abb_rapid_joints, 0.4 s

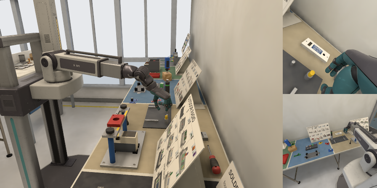R joints 17 86 112 12 -51 -21, 725 -156 114, -1 0 -100, 100 -1 0, 28, tips 16 27 121, 23 70 123, 6 70 122, -9 31 77, -18 32 69. Torso joints 678. Base. Camera 767 -1233 587, -14 93 -34, 99 14 -3
MoveAbsJ [16.8,85.8,111.8,12.5,-50.9,-21.3], vmax, fine, tool0;
g_MoveTo 27.6;
Set_thumb [15.7,26.9,121.0];
Set_index [23.4,69.5,122.8];
Set_middle [6.3,69.5,122.3];
Set_ring [-8.8,30.7,77.2];
Set_little [-18.3,31.7,69.5];
Set_torso [678.4];
Set_base [0.0,0.0,0.0];

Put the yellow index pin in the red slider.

MoveAbsJ [13.5,84.0,126.6,10.7,-48.2,-17.6], vmax, fine, tool0;
g_MoveTo 34.1;
Set_thumb [15.4,22.9,121.8];
Set_index [23.8,72.1,123.1];
Set_middle [6.3,72.1,123.0];
Set_ring [-8.9,31.0,78.0];
Set_little [-18.1,32.0,71.3];
Set_base [0.0,-0.2,0.0];
